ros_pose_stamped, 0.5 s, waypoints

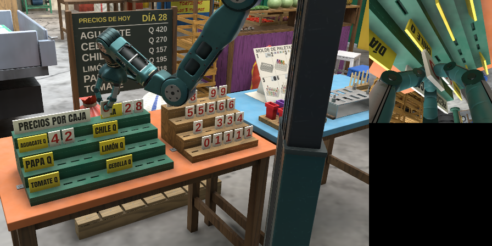R 525 -136 240, 29 6 -95, 32 94 15, 2, tips 0 -7 151, 12 7 152, -6 3 151. Base. Camera 60 1063 709, 14 -91 -39, -99 -16 2
pose: {position: {x: 0.5254, y: -0.1358, z: 0.2404}, orientation: {x: 0.170, y: 0.974, z: 0.053, w: 0.142}}
gripper: {position: 0.0016}
thumb: {thumb_x: 0.0000, thumb_y: -0.0071, thumb_z: 0.1511}
index: {index_x: 0.0119, index_y: 0.0069, index_z: 0.1525}
middle: {middle_x: -0.0056, middle_y: 0.0032, middle_z: 0.1514}
base: {forward: 0.0000, left: 0.0000, turn_left: 0.000}

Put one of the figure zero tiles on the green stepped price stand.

pose: {position: {x: 0.6076, y: -0.1042, z: 0.1975}, orientation: {x: 0.184, y: 0.974, z: 0.118, w: 0.066}}
gripper: {position: 0.0038}
thumb: {thumb_x: 0.0000, thumb_y: 0.0057, thumb_z: 0.1440}
index: {index_x: -0.0084, index_y: -0.0050, index_z: 0.1396}
middle: {middle_x: 0.0111, middle_y: -0.0068, middle_z: 0.1388}
base: {forward: 0.0000, left: 0.0000, turn_left: -0.001}
